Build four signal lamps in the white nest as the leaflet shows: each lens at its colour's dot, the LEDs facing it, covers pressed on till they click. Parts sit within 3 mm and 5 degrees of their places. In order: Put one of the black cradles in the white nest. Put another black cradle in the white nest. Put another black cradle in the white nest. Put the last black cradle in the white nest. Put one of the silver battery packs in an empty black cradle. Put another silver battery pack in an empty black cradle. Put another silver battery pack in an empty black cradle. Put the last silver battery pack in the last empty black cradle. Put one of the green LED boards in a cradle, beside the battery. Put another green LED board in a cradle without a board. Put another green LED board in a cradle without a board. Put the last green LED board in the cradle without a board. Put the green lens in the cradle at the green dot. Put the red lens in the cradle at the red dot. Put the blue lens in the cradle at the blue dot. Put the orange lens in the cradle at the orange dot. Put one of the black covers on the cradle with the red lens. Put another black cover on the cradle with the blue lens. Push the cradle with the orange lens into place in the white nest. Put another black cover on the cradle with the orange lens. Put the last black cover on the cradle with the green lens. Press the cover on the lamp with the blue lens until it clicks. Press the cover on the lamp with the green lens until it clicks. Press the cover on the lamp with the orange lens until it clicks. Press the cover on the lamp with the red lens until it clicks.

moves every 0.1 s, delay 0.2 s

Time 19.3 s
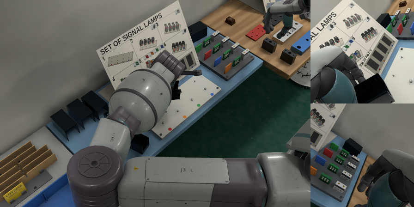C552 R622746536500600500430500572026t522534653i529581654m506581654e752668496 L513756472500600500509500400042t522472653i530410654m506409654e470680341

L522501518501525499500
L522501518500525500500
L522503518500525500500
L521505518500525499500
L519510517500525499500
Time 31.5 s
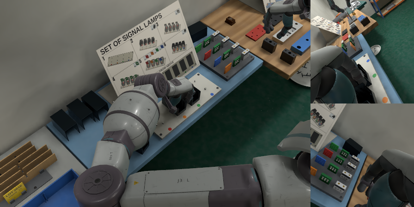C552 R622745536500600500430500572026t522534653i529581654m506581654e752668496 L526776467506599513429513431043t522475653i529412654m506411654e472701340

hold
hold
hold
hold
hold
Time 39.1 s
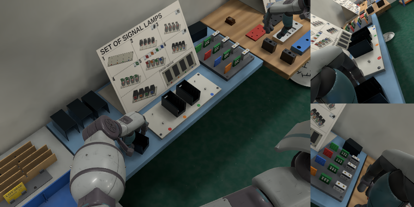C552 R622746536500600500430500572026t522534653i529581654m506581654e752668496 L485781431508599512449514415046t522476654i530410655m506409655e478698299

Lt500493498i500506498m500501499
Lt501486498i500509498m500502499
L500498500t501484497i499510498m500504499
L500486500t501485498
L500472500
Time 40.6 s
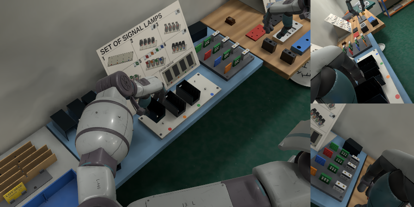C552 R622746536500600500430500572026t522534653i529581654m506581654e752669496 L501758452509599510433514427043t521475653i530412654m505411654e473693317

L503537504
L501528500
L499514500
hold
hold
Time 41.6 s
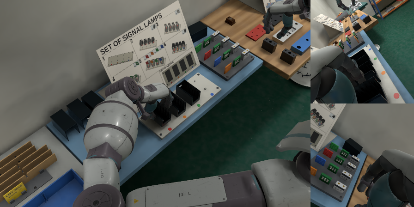C552 R622746536500600500430500572026t522534653i529581654m506581654e752668496 L506774458510599510429514431043t521475653i530412654m505411654e472701328

L502505500
L501505500
L500505500
L499504500
L500506499
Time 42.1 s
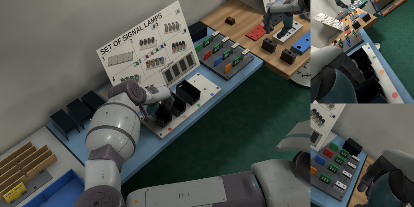C552 R622746536500600500430500572026t522534653i529581654m506581654e752668496 L507776458508599511429513431043t521475653i530412654m505411654e472702328

L500500500
hold
hold
hold
hold
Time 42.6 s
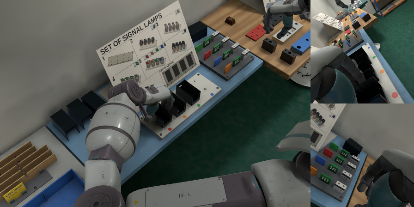C552 R622746536500600500430500572026t522534653i529581654m506581654e752668496 L507776458508599511429513431043t521475653i530413654m505411654e472702328

hold
L500497500
L500494499
Lt503485497
L500498500
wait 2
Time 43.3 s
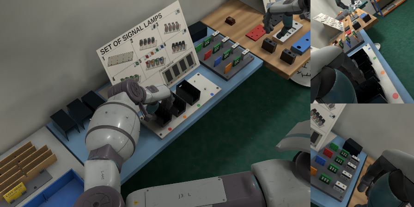C552 R622746536500600500430500572026t522534653i529581654m506581654e752668496 L507775458508599511429513431043t521475653i530412654m505411654e472702327

hold
L499501500501500501500
L499503500501501501500
L499505500
L499506501
L500506501t501486497
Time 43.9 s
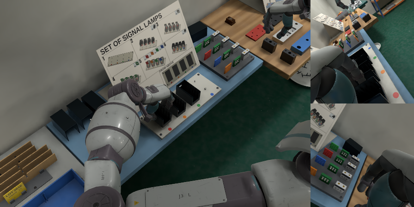C552 R622746536500600500430500572026t522534653i529581654m506581654e752668496 L506776458507599512429513431042t522475653i530412655m505411654e472702327

L500505500
L500504500
hold
hold
hold
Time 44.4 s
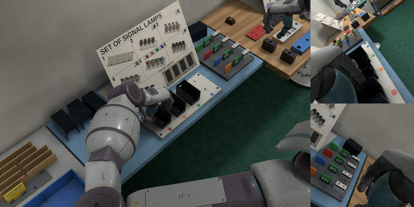C552 R622746536500600500430500572026t522534653i529581654m506581654e752668496 L506778458507599512429513431043t522475653i530412655m505411654e473703328

Lt500493499i500505499m500502499
Lt501500500i500501500m500501500
Lt500501500i500499500m500499500
hold
Lt500500499i500499500m500498500
Lt500501500i500499500m500498500
Lt500504500i500496500m500496500
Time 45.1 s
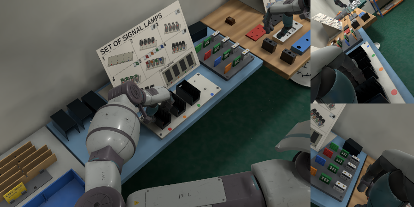C552 R622746536500600500430500572026t522534653i529581654m506581654e752668496 L506778458507599512429513431046t522477653i530411655m505410654e473703328

Li500496500
Lt500502500i500496500m500497500
Lt499499500
L500493500t499501500i500496500m500497500
L500480499t499503500i500496500m500496500
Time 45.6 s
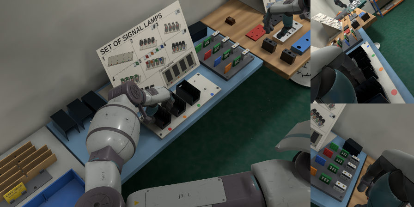C552 R622746536500600500430500572026t522534653i529581654m506581654e752668496 L506778458507599512429513431054t522480653i530406655m505406654e473703328

L495471494500501501500e499486492
L484469484499502501500e499481485
L474475474498503501500
L467487467497504501500
L464495464497505501500
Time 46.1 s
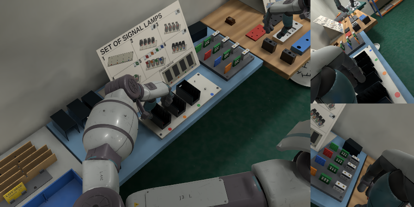C552 R622746536500600500430500572026t522534653i529581654m506581654e752669496 L502766454506599511427512433061t521483653i530402655m505401654e472697321

L463499463497505501500e504493478
L463500463496504502500
L463500464496504502500
L464501464496505502500
L462502463497505502500e504495485
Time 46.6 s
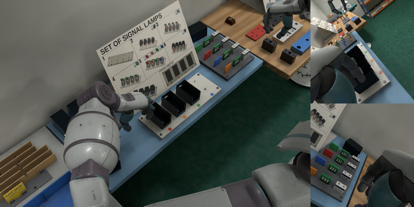C552 R622746536500600500430500572026t522534653i529581654m506581654e752668496 L484764436504600507422508438061t521483653i530402655m505401654e474695311

L464506464497504502500e504495486
L467511467497504502500e503498490
L475516475497503502500
L484519485497502502500
L492516493
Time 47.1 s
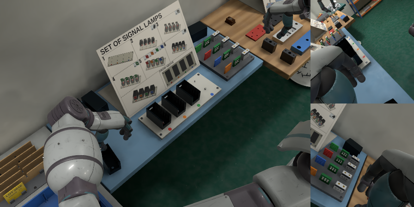C552 R622746536500600500430500572026t522534653i529581654m506581654e752668496 L466766417501600503417503444061t521483653i530402655m505401654e477693302

L498508498
hold
L500500500
hold
L500505500
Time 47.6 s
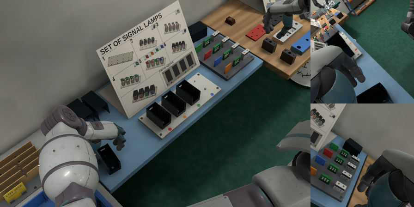C552 R622746536500600500430500572026t522534653i529581654m506581654e752668496 L461772413500600500416500446061t521483653i530402655m505401654e477695302

L500514499500499500500
L500520499
L500521499
L500515500
hold
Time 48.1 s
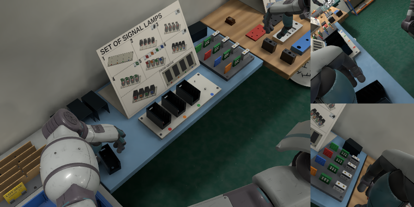C552 R622746536500600500430500572026t522534653i529581654m506581654e752668496 L461777412500600500417500445061t521483653i530402655m505401654e477696302

hold
Lt500497500i500502500m501502500
Lt500494500i500505500m501505500
Li500505500m500505500
Lt500496500i500505500m500505500
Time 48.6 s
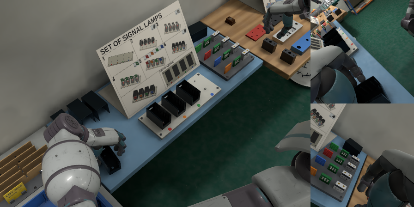C552 R622746536500600500430500572026t522534653i529581654m506581654e752668496 L461780412500600500417500445058t521481653i530403655m506402654e477698303

Lt500497500i500505500m500505500
Lt500497500i500505500m500505500
Lt500497500i500505500m500505500
Lt500501500i500501500m500499500
L500501500t500495499i500503499m500500499
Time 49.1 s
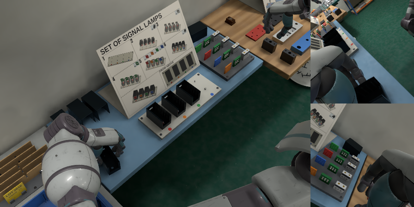C552 R622746536500600500430500572026t522534653i529581654m506581654e752668496 L461780412500600500417500445046t521476653i530410655m506410654e477698303

Lt501489498i500506498m500502499
L500498500t501486498i500509498m500505499
L500486500e499492500
L500472500t501487498i499509498
L500459500
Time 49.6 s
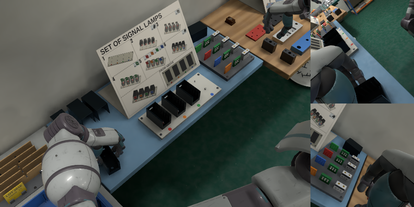C552 R622746536500600500430500572026t522534653i529581654m506581654e752668496 L461780412500600500417500445043t521474653i530412654m506411654e477698303

L503454501
L513458512500499499500
L524470524e496491510
L532484533500498499500e494494517
L536492537500498500500e493497521
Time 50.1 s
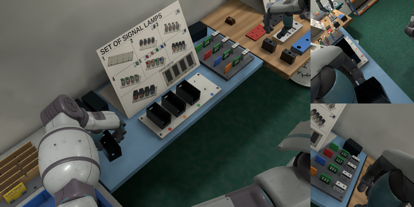C552 R622745536500600500430500572026t522534653i529581654m506581654e752668496 L465759416500600500417500444042t521474653i529412654m506411654e477692301

L538498537500498500500
L538499537500498500500
L538500537501498499500
L538500537501498499500e494500530
L537500537501497500500
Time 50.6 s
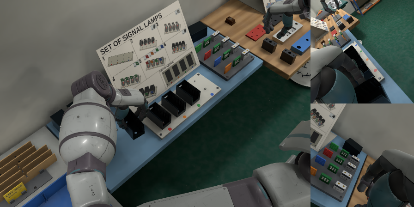C552 R622746536500600500430500572026t522534653i529581654m506581654e752669496 L484756435500600499419499441042t521474653i529412654m506411654e474691312

L537499538501497500500
L538501537501498500500e496502534
L538500537501498500500e497500536
L538499537501498499500e498499536
L538500537501498499500e500501540
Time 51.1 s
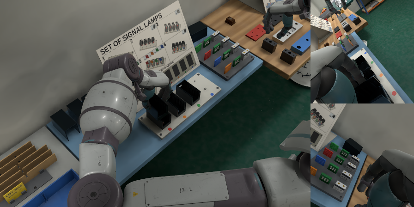C552 R622746536500600500430500572026t522534653i529581654m506581654e752669496 L506756457500600500422500437042t521474653i529412654m506411654e471691334

L537500537501498500500e501500540
L537500537501497500500e502498540
L537500537
L538500537501498500500
L538500538501498500500e508499544
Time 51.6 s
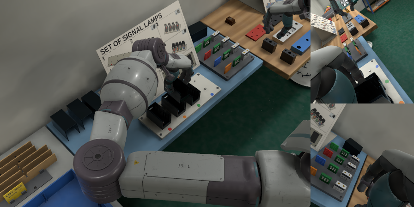C552 R622746536500600500430500572026t522534653i529581654m506581654e752669496 L524756475500600500425500434042t521474653i529412654m506411654e471691351

L537502537501497500500e510497544
L537505537e512499544
L535512534501498500500e513504541
L524525525e511512530
L513535514501499500500e508518516
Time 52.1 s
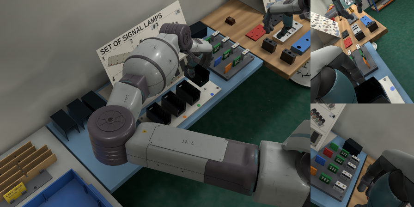C552 R622746536500600500430500572026t522534653i529581654m506581654e752668496 L545757495500600500427500432042t521474653i529412654m506411654e476690376

L504534506e505519507
L500527501e502514501
L499516499
hold
hold
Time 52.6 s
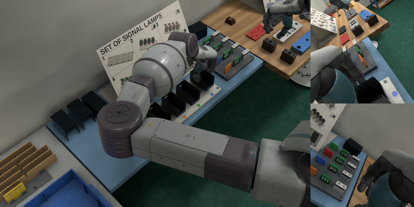C552 R622746536500600500430500572026t522534653i529581654m506581654e752669496 L550773501500600500428500431042t521474653i529412654m506411654e480698385

hold
hold
L500502500501500501500
L501504501501500502500
L501506501501500502500t500487498i500509499m500505499
L501506501501500502500
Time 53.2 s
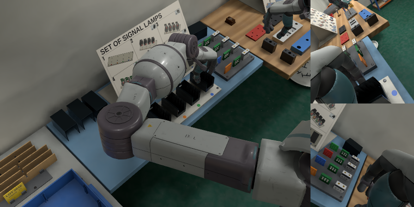C552 R622746536500600500430500572026t522534653i529581654m506581654e752668496 L550773501499600501428501431042t521474653i529412654m506411654e480698385

L501505500
L501504500
L500505500
L499505500
L500505500
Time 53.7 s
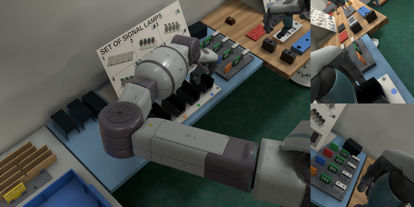C552 R622746536500600500430500572026t522534653i529581654m506581654e752668496 L550776501497600502428500431042t521475653i530412655m506411654e480699386

L500504500
L500503500
hold
hold
L500500500
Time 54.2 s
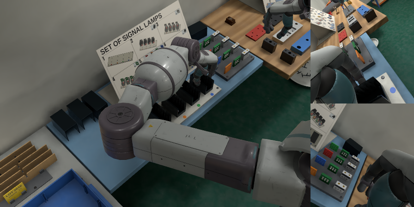C552 R622746536500600500430500572026t522534653i529581654m506581654e752668496 L550778501497600502428500431042t521475653i530412655m506411654e480700386

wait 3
Lt500492499i500505499m500503499
Lt500499500i500501500m500501500
Lt500501500i500499500m500499500
hold
Li500499500m500499500
Lt500501500i500499500m500499500
Lt500504500i500496500m500496500
Lt501505500i500494500m500495500
Lt501503500
Lt501500500
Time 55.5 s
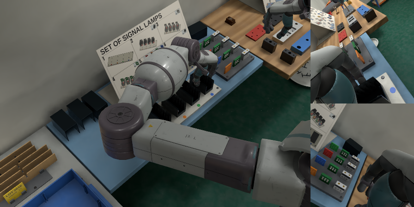C552 R622746536500600500430500572026t522534653i529581654m506581654e752668496 L550778501497600502428500431053t521480653i530407655m505407655e480700386

R496501503 L500495500t500500501i500498500m500498500
R485504511 L500483500t500503500i500496500m500496500
R473507519 L496473496
R463510526 L486469485e490481480
R457512530 L476472473e486482466
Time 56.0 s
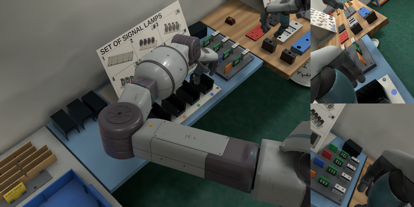C552 R618746539500600500430500572027t522534653i529581654m506581654e750672499 L550773501497600503428500431059t521482653i530402655m505402655e480699385

R455512531 L468480464e485489456
R454511531 L466489459499500499500e486496451
R454511531 L465494458e489499451
R455512532 L465496458e491498449
R456514532 L465496458499500499500e494498450
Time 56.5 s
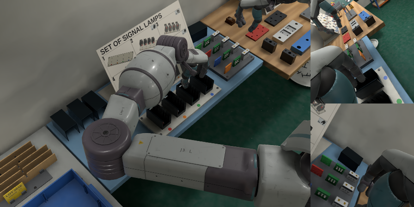C552 R593753557500600499430501572027t522534653i529581654m506581654e724707516 L534762482497600503428500430062t521483653i530401655m505401655e472692362

R458518530 L464496458e496498450
R463525526 L464496458e498498451
R471529520 L464497458e500497451
R483528513 L465496458e503499453
R493522506 L465495459e504496454
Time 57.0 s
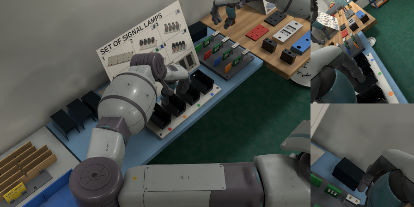C552 R574763571500600499430501572027t522534653i529581654m506581654e704720522 L517760462498600503428500430062t521483653i530401655m505401655e470691340

R499512502 L465496458498500499500
L465496458
L464495459
L464497458e510494462
L464496458
